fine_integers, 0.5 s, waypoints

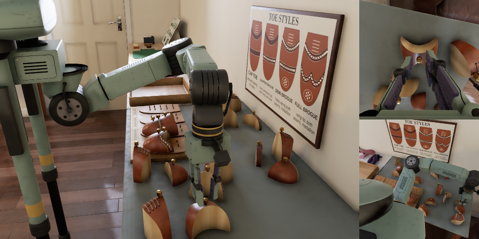R 516 -382 897, 0 0 -100, -100 -4 0, 26. Base. Camera 309 -907 1312, 25 89 -39, 96 -28 -1
51583,-38212,89705,22610,-21795,3,2571,0,0,0

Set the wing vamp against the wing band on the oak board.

51588,-38209,88863,22613,-21795,12,2571,0,1,0
